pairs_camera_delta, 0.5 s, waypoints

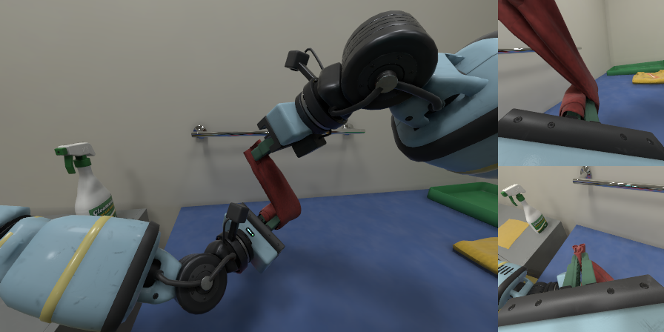R 23 -26 337, -52 37 77, 73 -28 63, 5. L 72 96 388, 71 -33 62, 67 58 -46, 4. Base. Head -8 18. Camera 375, 0 -95 -31

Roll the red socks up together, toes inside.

R: position x=-10 y=+19 z=+25 rotation rx=-6.6 ry=+1.7 rz=-4.3 grip=-5 | L: position x=+3 y=+5 z=-5 rotation rx=+6.8 ry=-3.3 rz=+7.4 grip=-4 | base forward=+0 left=+0 turn_left=+0.0
